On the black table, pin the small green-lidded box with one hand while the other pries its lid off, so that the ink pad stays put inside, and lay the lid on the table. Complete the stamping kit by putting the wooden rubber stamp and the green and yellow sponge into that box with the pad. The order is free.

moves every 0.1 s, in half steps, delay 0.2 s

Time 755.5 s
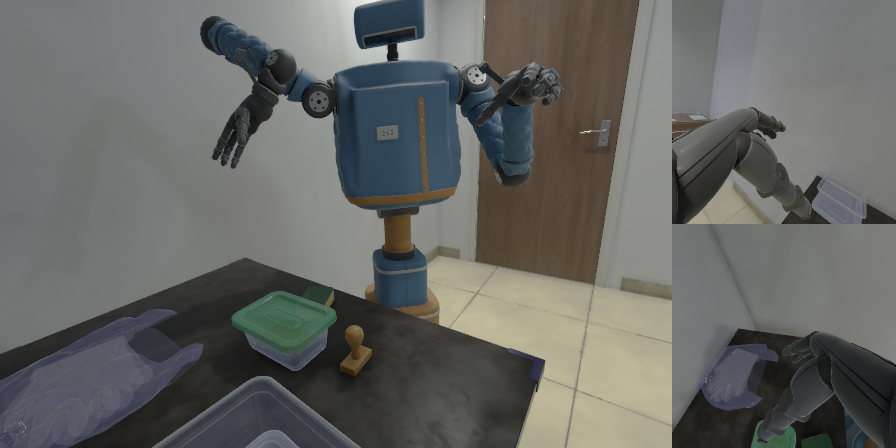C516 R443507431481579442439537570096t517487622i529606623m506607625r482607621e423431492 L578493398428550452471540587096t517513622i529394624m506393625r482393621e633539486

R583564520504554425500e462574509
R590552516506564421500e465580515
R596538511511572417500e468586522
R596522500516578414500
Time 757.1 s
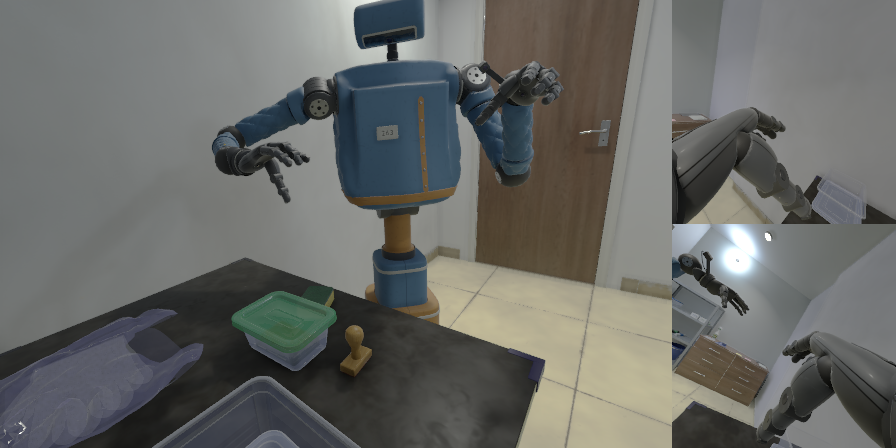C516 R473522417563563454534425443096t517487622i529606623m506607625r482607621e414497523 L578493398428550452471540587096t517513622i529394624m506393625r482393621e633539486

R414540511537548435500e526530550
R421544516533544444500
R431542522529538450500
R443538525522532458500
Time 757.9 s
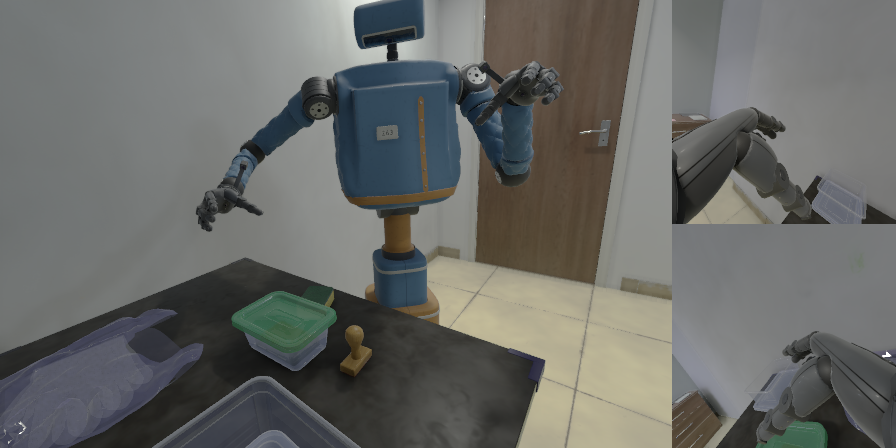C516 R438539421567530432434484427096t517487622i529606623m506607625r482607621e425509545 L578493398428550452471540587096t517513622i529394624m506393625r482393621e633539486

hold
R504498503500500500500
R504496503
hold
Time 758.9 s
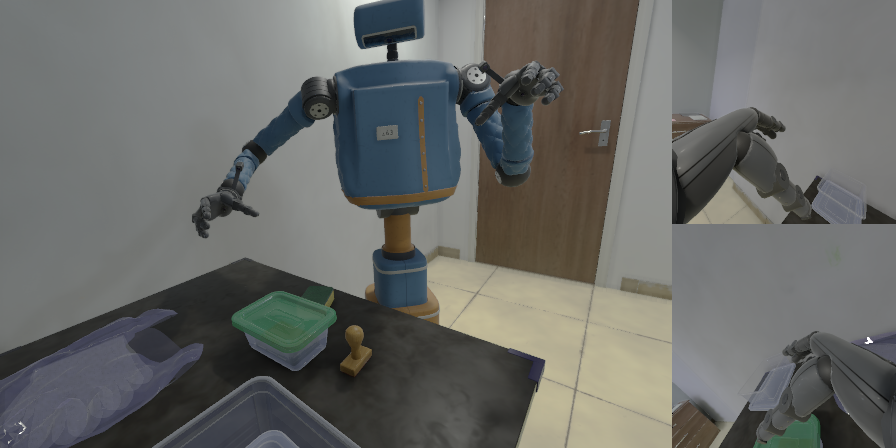C516 R436540422566529431431489429096t517487622i529606623m506607625r482607621e425509546 L578493398428550452471540587096t517513622i529394624m506393625r482393621e633539486

hold
R501498502 L502500504
R501506502e499508498 L502508504e494512501
R504518503e497520499 L504520503e489528501
R504532503e496530497 L503534501e488540499
R503542501e498538496 L503544501e490546503
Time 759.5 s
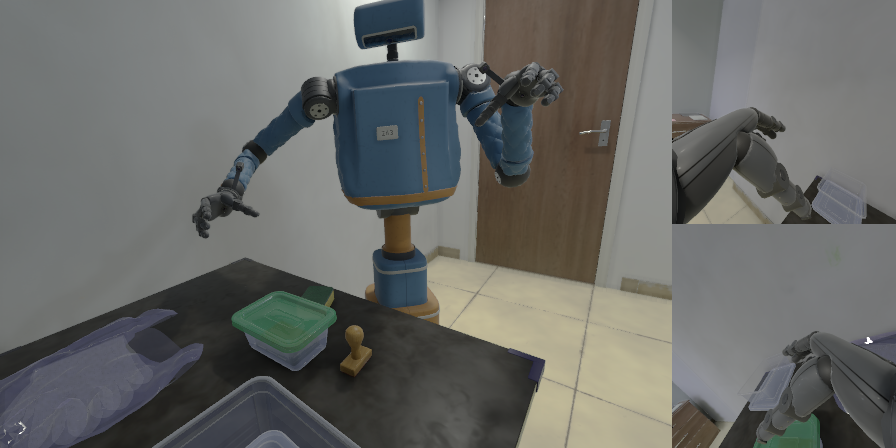C516 R436541422566529431431489429096t517487622i529606623m506607625r482607621e425511546 L578495398428550452471540587096t517513622i529394624m506393625r482393621e632542486

R501548502e500542496 L504550503e492548506
R501544502e500540496 L504546503e494548505
R502540504e498538496 L502540504e493544499
R504538503e499536498 L501536502e494544496
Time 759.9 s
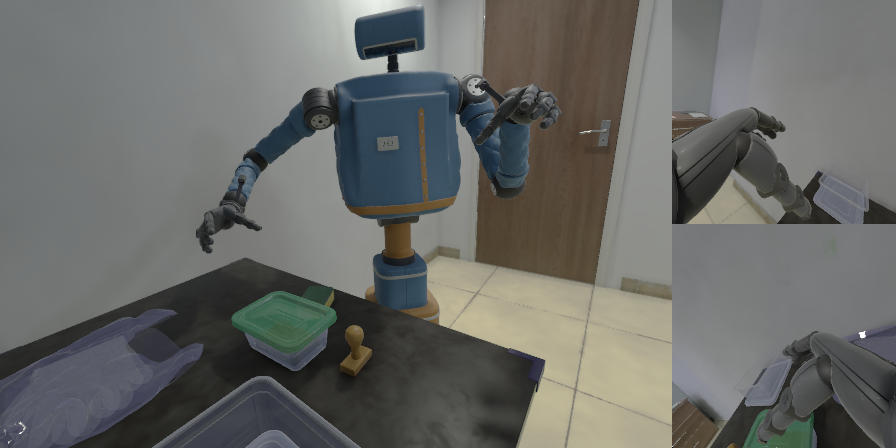C516 R436552422566529431431489429096t517487622i529606623m506607625r482607621e425520545 L578506398428550452471540587096t517513622i529394624m506393625r482393621e630552487

R503536501e499536498 L501538502e494542496
R501536502e498536496 L504538503e495542498
R501536502e499534498 L504538503e495542498
R502534504e499534498 L502536504e496542495
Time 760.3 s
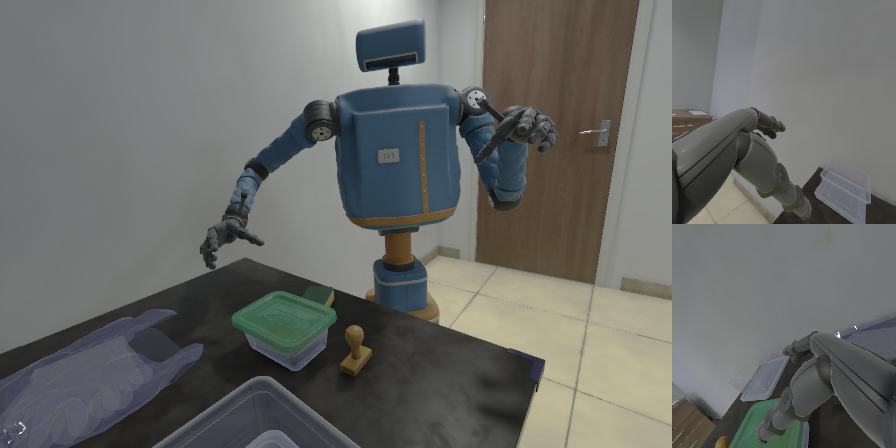C516 R436561422566529431431489429096t517487622i529606623m506607625r482607621e424528545 L578515398428550452471540587096t517513622i529394624m506393625r482393621e629562487

R504534503e499536498 L502536504e496542495
R503538501e498536496 L502536504e494544496
R501538502e498536496 L503538501e494544496
R502534504e499534498 L503534501e493542495
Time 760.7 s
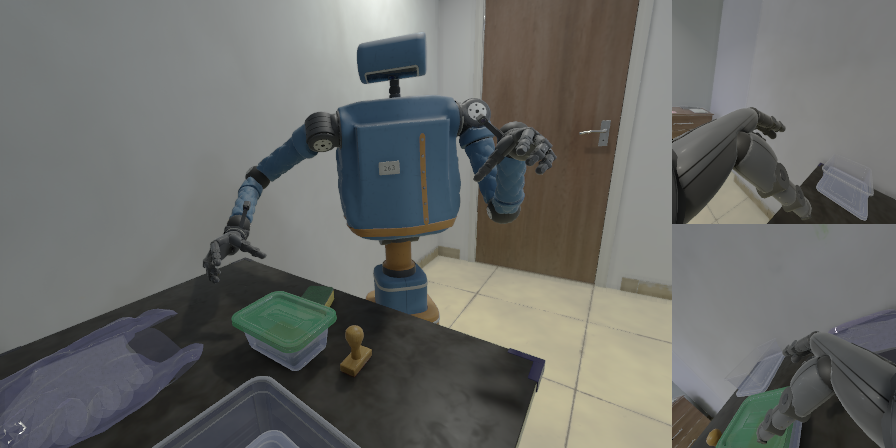C516 R436570422566529431431489429096t517487622i529606623m506607625r482607621e424536545 L578524398428550452471540587096t517513622i529394624m506393625r482393621e628572487

R502524504e498528501 L502524504e492538488
R501512502e497518499 L503512505e494526487
Re497506499 Le495510494
R504496503
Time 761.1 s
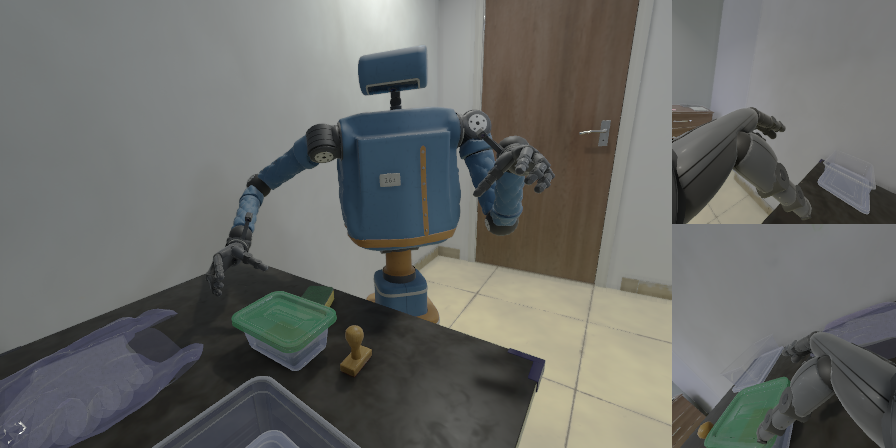C516 R436576422566529431431489429096t517487622i529606623m506607625r482607621e424541545 L578530398428550452471540587096t517513622i529394624m506393625r482393621e627579485

hold
hold
hold
Rt500499500i500501500
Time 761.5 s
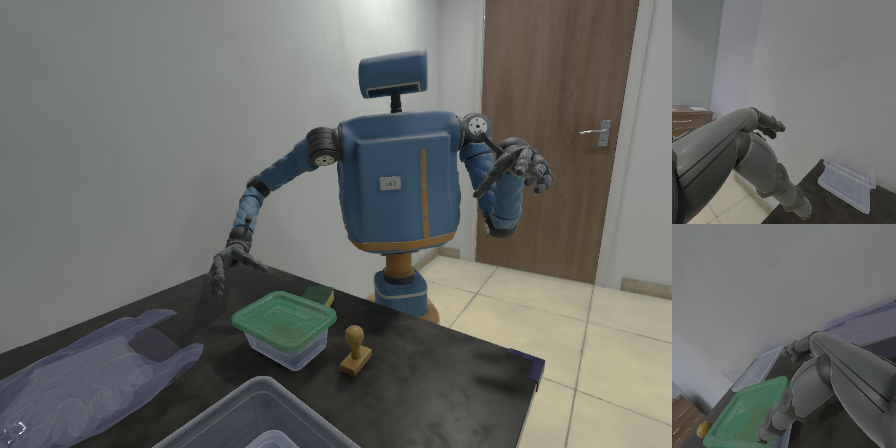C516 R436577422566529431431489429096t517487622i529606623m506607625r482607621e424541545 L578531398428550452471540587096t517513622i529394623m506393625r482393621e626580485

Rt500494498i501507497m500504498r500502499
Rt500486493i502515492m500511494r499508496
Rt500480488i502519488m500517489r498516490
Rt500483488i502517487m500516488r498517488
Ri501512489r499511491
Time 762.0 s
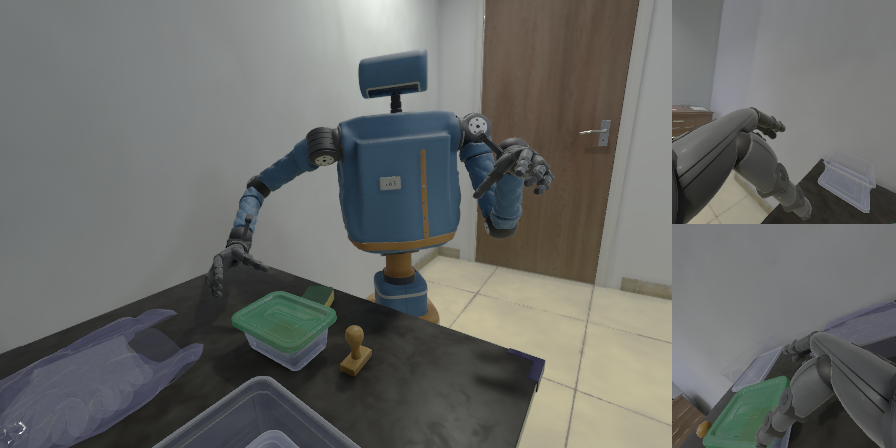C516 R436577422566529431431489429096t517477618i530615620m506615621r481612618e424542545 L578531398428550452471540587096t517513622i529394624m506393625r482393621e626580485

Rt500495495i501507492m500508493r499507494
Ri500503496r499506495
Ri500501498
R506504499 L494500505499502498500t500496501i500504501m500505500r500505500e506500499
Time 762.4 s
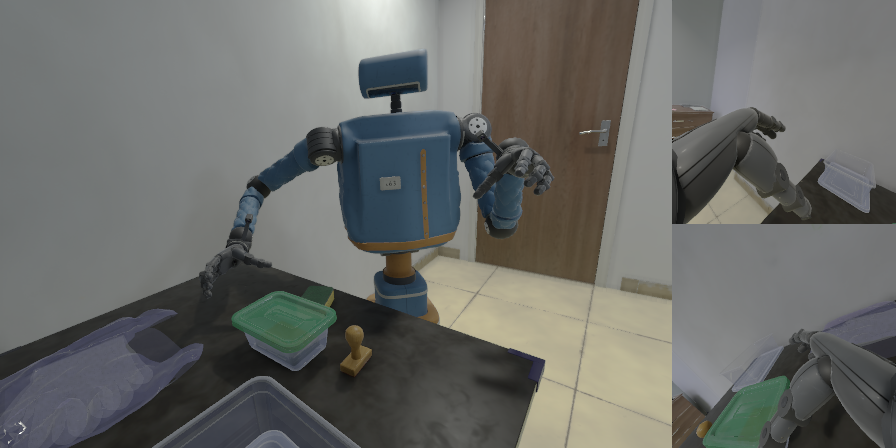C516 R436577422566529431431489429096t517464607i532630607m506629609r480627607e424542545 L578531398428550452471540587096t517513622i529394624m506393625r482393621e626580485

R514520491 L478508509496504497500t500490502i499510501m500511500r501511500e516498501
R522536485 L461518510495506494500t500490501i499511501m500512500r501512500e530496501
R530550479 L443528514492510488500t500488500i499512500m500512500r501512500e527494500
R532552478499502503500 L427532520491512486500t500489500i499511500m500512500r501512500e515496499
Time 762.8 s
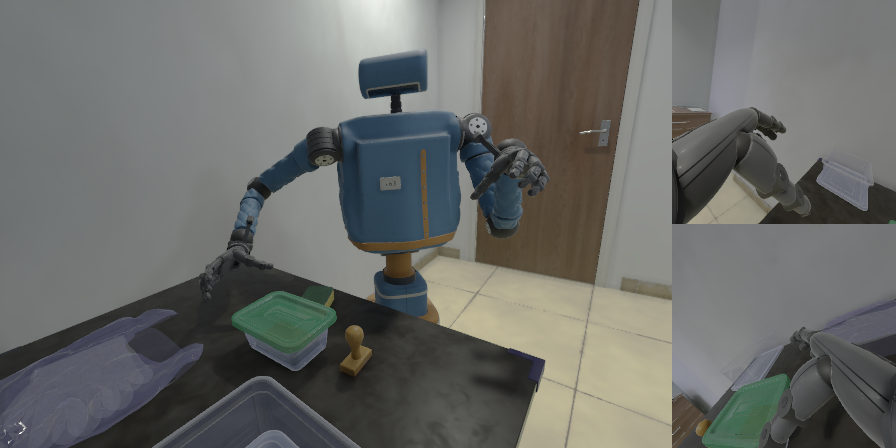C516 R438580421566529431431489429096t517463606i532630606m506631607r479631604e426546543 L575532399428551453473542587088t517506624i528402625m506401625r483401621e630580485

R527540482 L417536522490514485500t500488500i499511500m500512500r501512500e505496496
R517524489 L414538524490514485500t500486500i499511500m500512500r501512500e491498495
R509510496 L411538523490516485500t500488500i499511500m500512500r501512500e492496488
R503500501 L411538523489516483500t500490500i499512500m500512500r501511500e496490478
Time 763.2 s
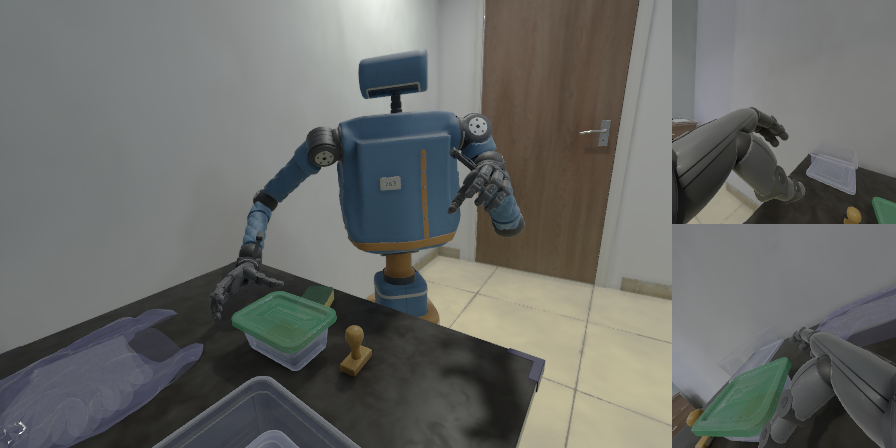C516 R444590417565529430430488429096t517463606i532630606m506631607r479631604e430555539 L560539402429555456485549586062t517493624i527415625m506414625r484415621e632579485

L413540522489514483500t500492500i499505500m500505500r500505500e492488475
L414540524490514485500t500498500i500505500m500504500r500504500e475494481
L414538524490516485500t500497500i500502500
L411538523490516485500t500499500i500503500
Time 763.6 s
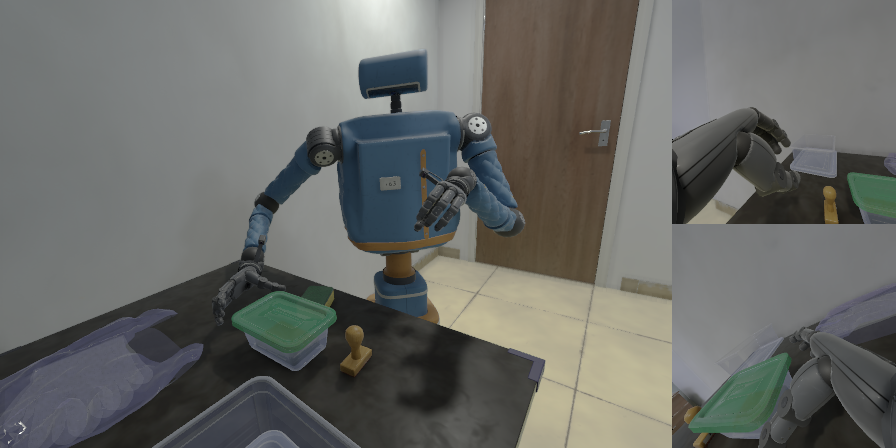C516 R444592416565529430430488429096t517463606i532630606m506631607r479631604e431557538 L540549407432561459501556583035t517480624i526428625m506428625r485428621e629577481

L411538523490516485500t500494499i500504499m500503499
L411538523489514483500t500498500i500500499m500501500
L411538523488514484500i500499500m500499500
L412540525489516486500m500499500e456482477
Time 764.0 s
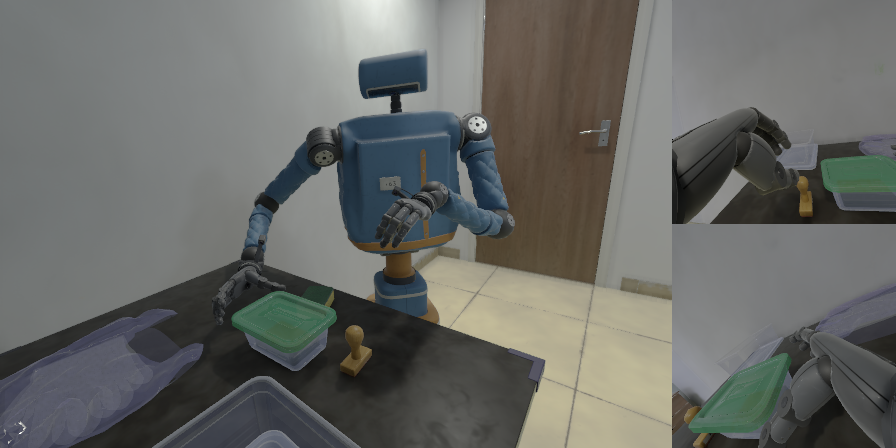C516 R444592416565529430430488429096t517463606i532630606m506631607r479631604e431557538 L518560412436567462520562576027t517476623i525432624m506431624r485430621e616577478

L412540525490516485500t500501500e465466455
L413538522490514485500e461454443
L413538522490514485500e454448442
L417536522490514485500e449444449
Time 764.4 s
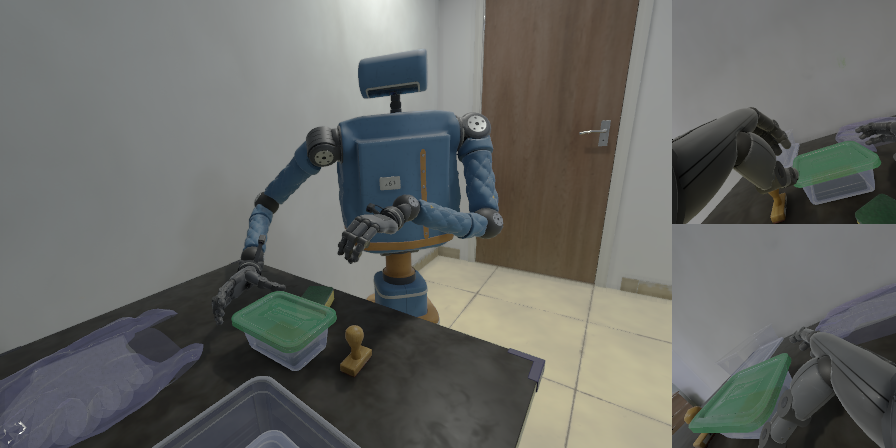C516 R444592416565529430430488429096t517463606i532630606m506631607r479631604e431557538 L497569417441572463536564568029t517476624i526430625m506430624r485430621e606571470

L427532520493512486500e446448462
L442524517494510487500e451454473
L458518514494508492500e461464483
L473510509496506495500e472480493
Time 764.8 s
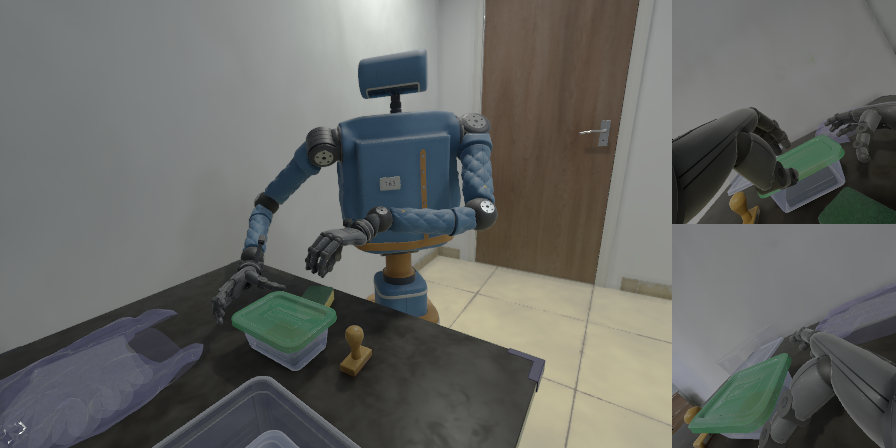C516 R444592416565529430430488429096t517463606i532630606m506631607r479631604e431557539 L480578421446576464549564560030t517477624i526430625m506430624r485430621e595560462

L489502505e487494500
hold
hold
hold
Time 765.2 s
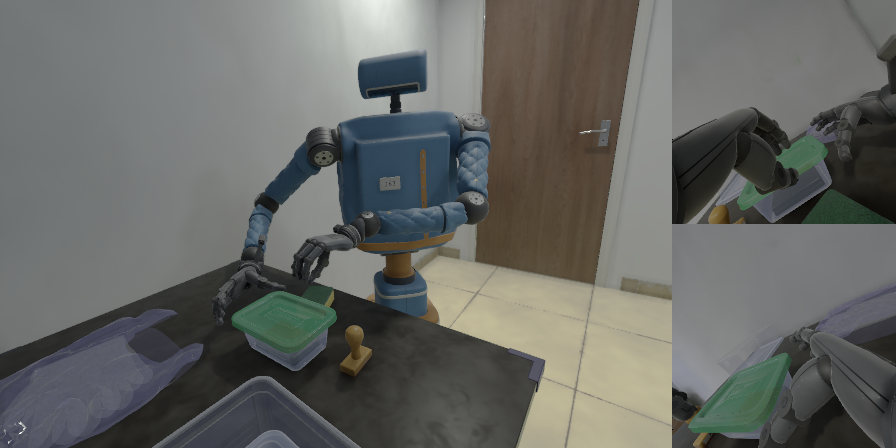C516 R444592416565529430430488429096t517463606i532630606m506631607r479631604e431557539 L475580422447577464553563556030t517477624i526430625m506430624r485430621e592558461

hold
hold
L504494503
L504494505
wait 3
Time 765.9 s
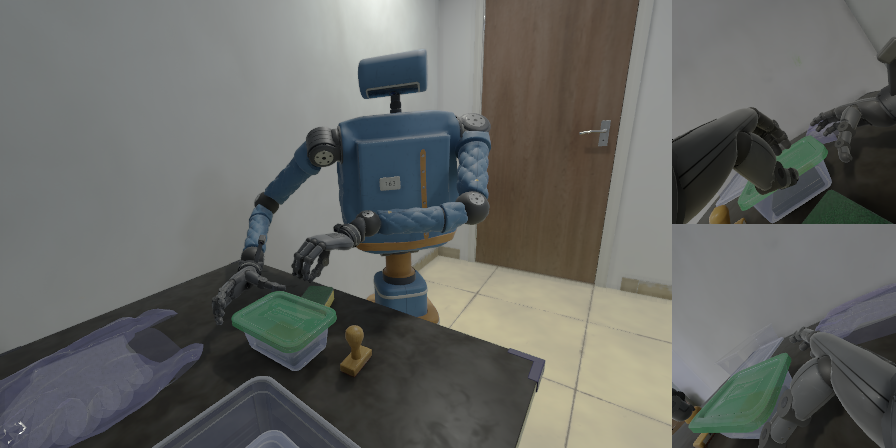C516 R444592416565529430430488429096t517463606i532630606m506631607r479631604e431557539 L475580422447577464553563556030t517477624i526430625m506430624r485430621e592558461

R501502502 L501502502
R501514502e492508493 L501514502e497516499
R504530503e489520492 L501530502502500499500e497534495
R503540501502500499500e493530495 L503540501e499546494
R501534502e496532495 L503534501e499544494
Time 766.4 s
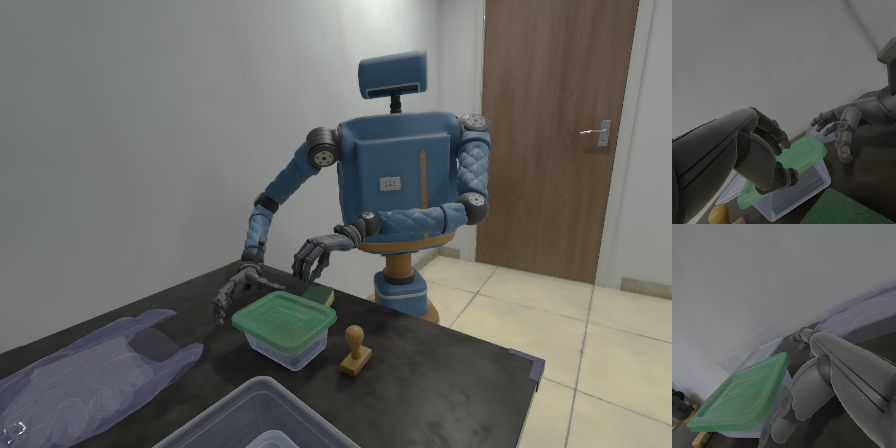C516 R444593416565529430430488429096t517463606i532630606m506631607r479631604e430557538 L475581422447577464553563556030t517477624i526430625m506430624r485430621e592559461

R502522504e494522496 L502524504498500501500e499532494
hold
L502496504
hold
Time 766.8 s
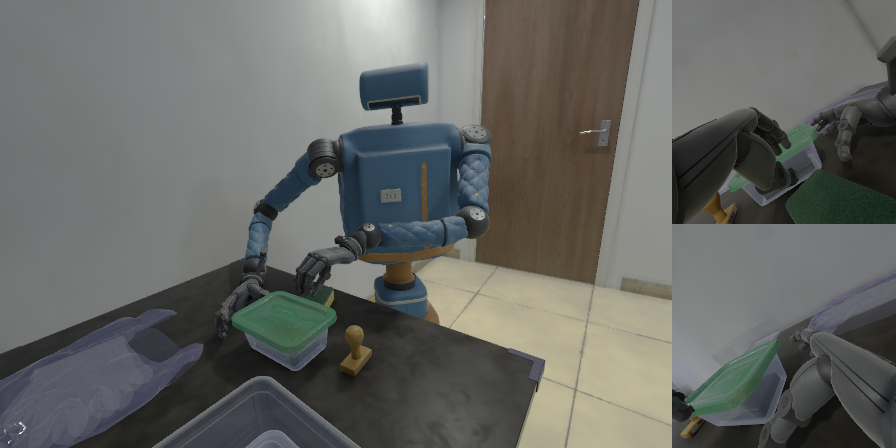C516 R444602416566530430430489429096t517463606i532630606m506631607r479631604e429564537 L475590422447577464553563556030t517477624i526430625m506430624r485430621e592569459

hold
hold
R505496491497496495500 L489500487501504502500t500503500i500496500m500496500r500496500
R506496484496492491500 L476500474499508503500t500505500i500495500m500495500r500495500
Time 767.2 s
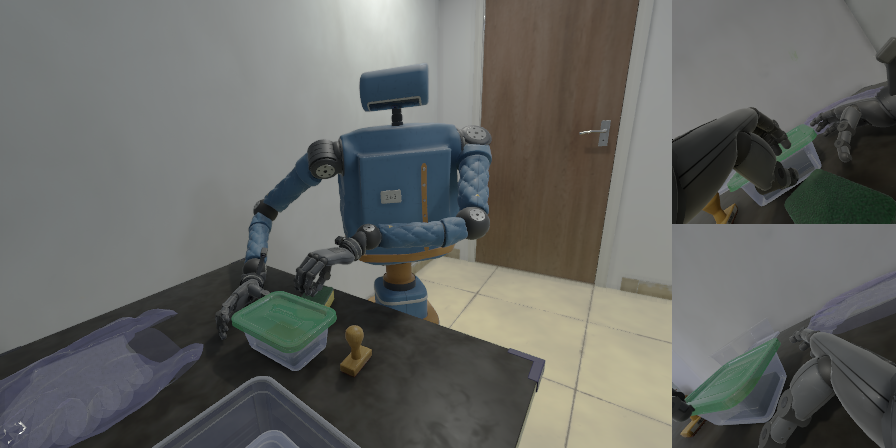C516 R444602416566530430430488429096t517463606i532630606m506631607r479631604e429564537 L475590422447577464553563556030t517477624i526430625m506430624r485430621e592568459

R505498482497492493500 L474502470499508503500
R506496486497492493500 L480506476501506502500
L489508486501504502500
L496510495
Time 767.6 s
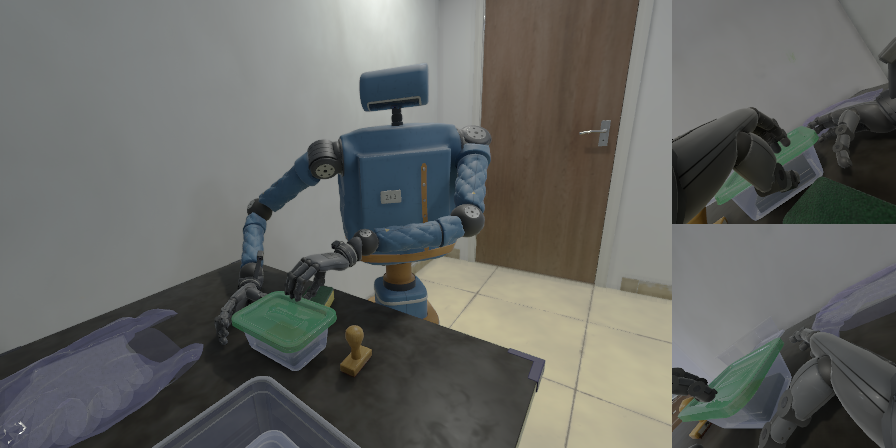C516 R446601412571523434434491425096t517463606i532630606m506631607r479631604e424560530 L469591416444576467555564554039t517481624i526425625m506425624r485425621e587565459

L500514500
L498514501
L501510502500500500500
R500498500 L501510502m500501501
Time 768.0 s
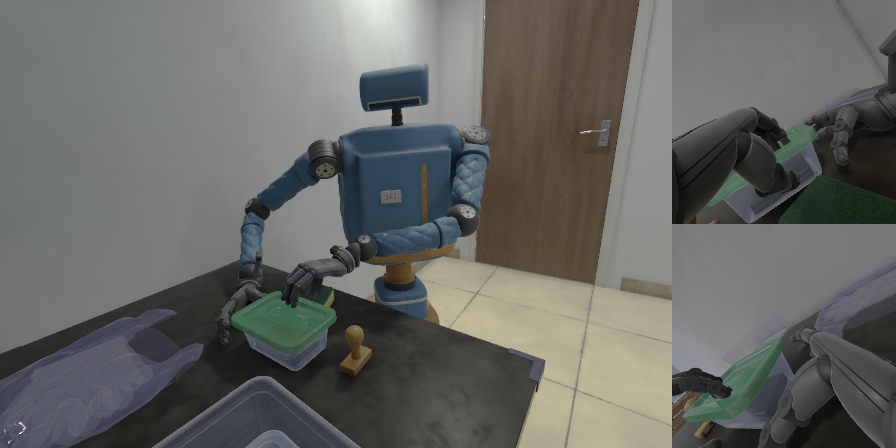C516 R446601412572523434434491425096t517463606i532630606m506631607r479631604e424560530 L468593415443576468555564553040t517481624i526425625m506424624r485425621e586566460

hold
Lm500502501
L503508501m500503501
Li500502500
hold
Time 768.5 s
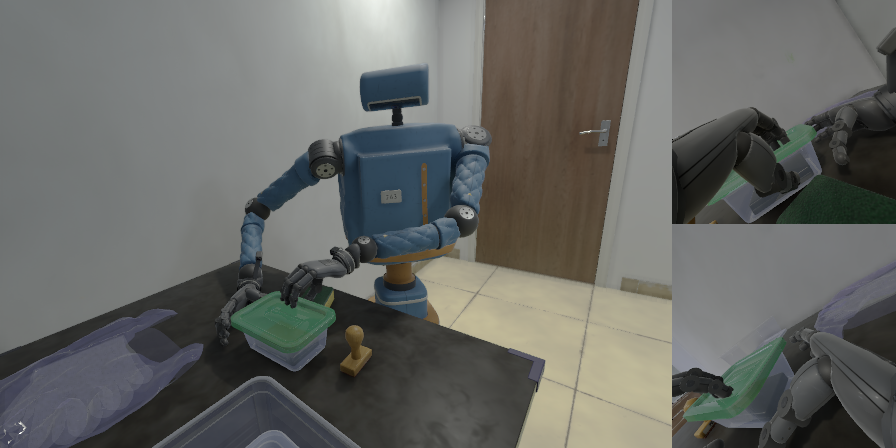C516 R446601412572523434434491425096t517463606i532630606m506631607r479631604e424560529 L468593415442575467555565552041t517482624i526424625m506424625r485425621e585567461

R501498502 Lm500503500
Lm500504500
hold
Li500503499
hold
R504498498 L500506500
R509502491 L500502500m500505500
R514504489499500498500 L502500499i500502500
R514502489 L501496497
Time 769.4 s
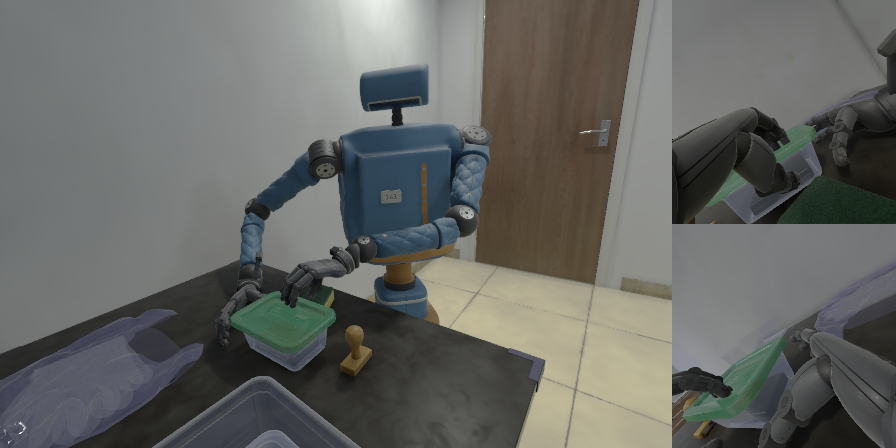C516 R446602411572523434434491425096t517463606i532630606m506631607r479631604e424561529 L468593415443575467555565552040t517482624i526426624m506425625r485425621e585567461

R514500491 L501496497
R512498492 Li500499500m500501500
R513500494 L504498503
R513498494
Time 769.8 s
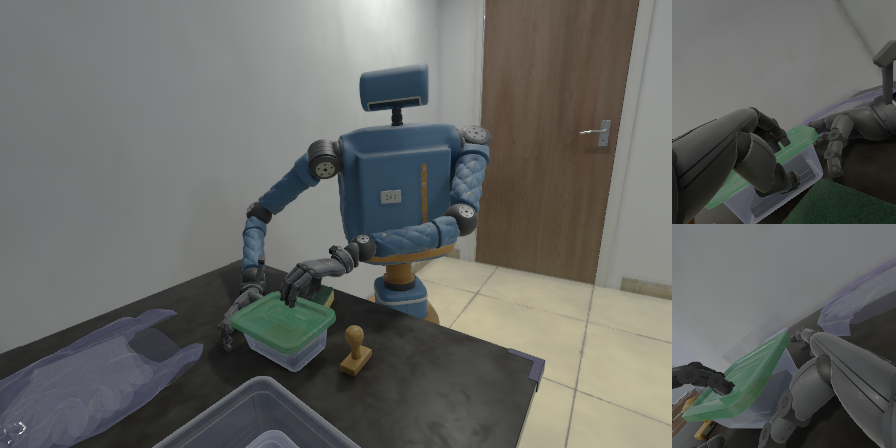C516 R449602409572522434434491425096t517463606i532630606m506631607r479631604e425563527 L468593415443576468555564553038t517482624i526427624m506428625r485425621e585566461

R512498497r500499500 Lm500499500
L501498502
R503498501
Lm500499500
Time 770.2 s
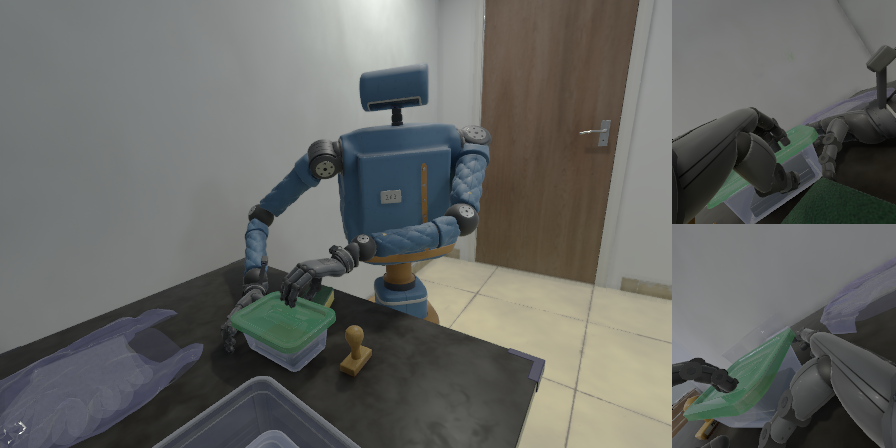C516 R451603407572522434434491425096t517463606i532630606m506631607r479631603e427566527 L468593415443576468556564553039t517482624i526426624m506426625r485425621e585566460

Rt500505503i499495504m500495504r501495505
hold
Rt500505504i500496504m500495505r501495504
Rt500504505i500497503m500496504r501494505
Rt500504505i500496503m500495504r501494505
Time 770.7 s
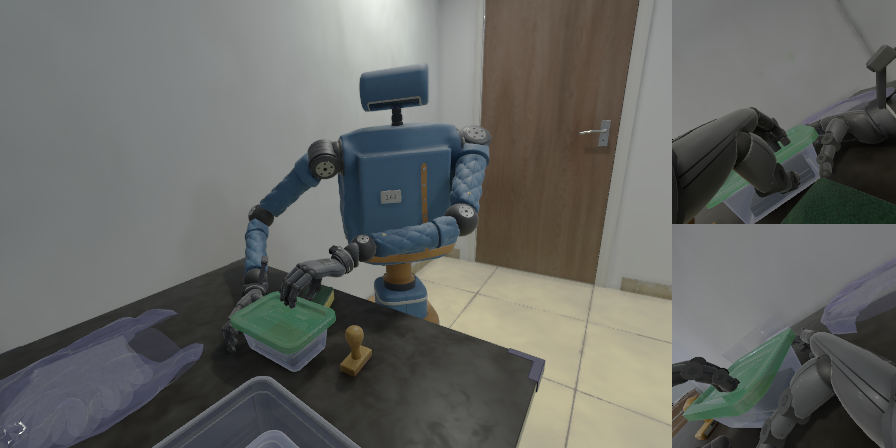C516 R451603407572522434434491425096t517468609i531625610m506626611r480628607e427566526 L468593415443576468556564553040t517482624i526426624m506425625r485425621e585566461

Rt500505504i499495504m500494504r501494504
Rm500495504r501493505
Ri500496503m500495503r501493504
Ri499495503m500495503r501494504
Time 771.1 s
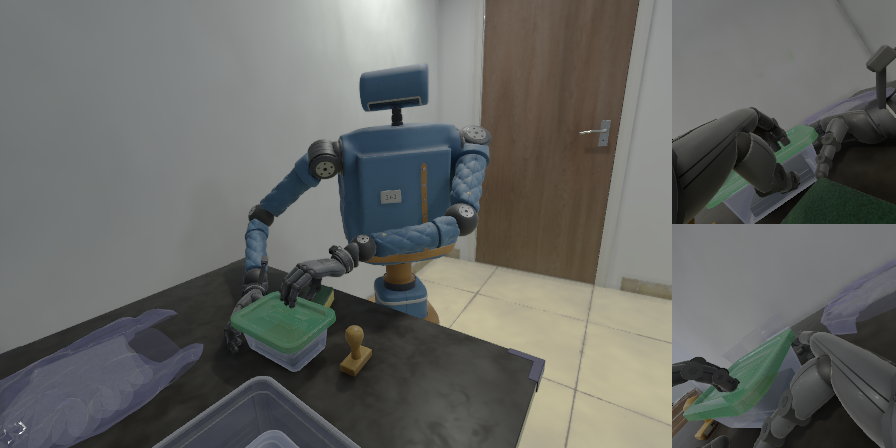C516 R451603407572522434434490425096t517473615i531620614m506620617r480623611e427566526 L468593415443576468556564553040t517482624i526426624m506425625r485425621e584566461

Rt500501501i499495503m500495503r501494504
Rt500501501i500496503m500496503r501494504
Ri500497503m500496503r501493504
Rt500501500i500496503m500495503r501493504
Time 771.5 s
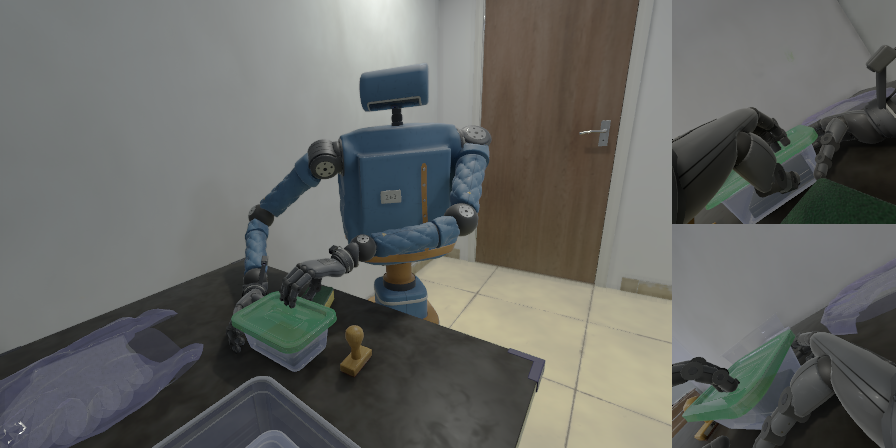C516 R451602407572522434434490425096t517475616i530615618m506614621r481619614e427566526 L468593415443576468556564553040t517482624i526426624m506425625r485425621e584566461

Rt500503500i499494504m500495503r501493504
Rt500504501i499492504m500495502r501493504
Rt500505502i499492503m500495501r501492504
Rt500505503i499493503m500495501r501491503
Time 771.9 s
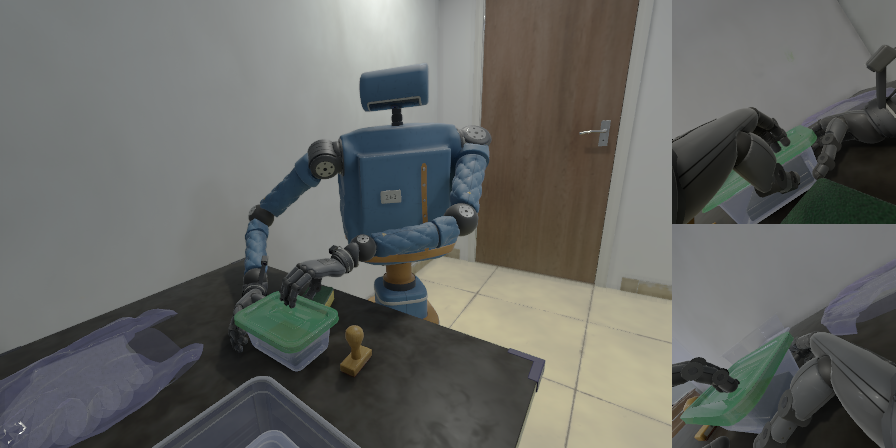C516 R451602407572522434434490425096t517478617i529610622m506608624r481615618e427566527 L468593415443576468556564553040t517482624i526426624m506425625r485425621e584566461

Ri500499500m500494500r501491503
Rt500499499i500502499m500495500
Rm500495500
Ri500502499m500495500
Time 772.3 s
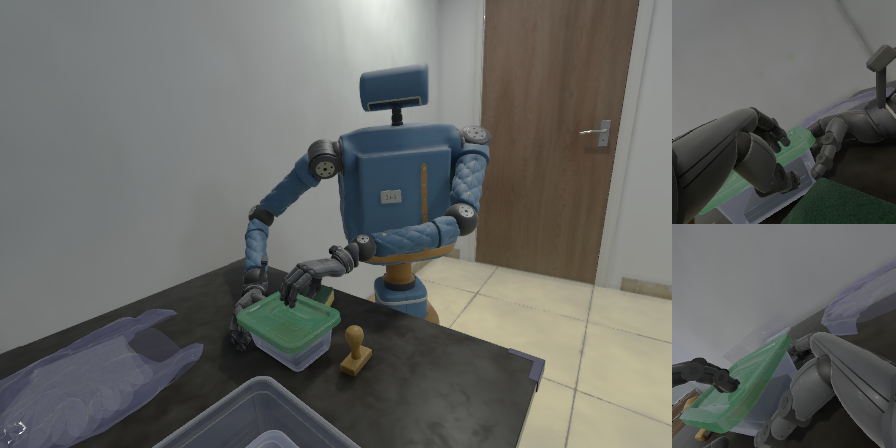C516 R451602407572522434434490425096t517481619i529606623m506601625r482610620e427566526 L468593415443576468556564553040t517482624i526426624m506425625r485425621e584566461

Rm500495500
Rt500499500i500501500m500495500
Ri500501500m500495500r500495501
Rm500495500
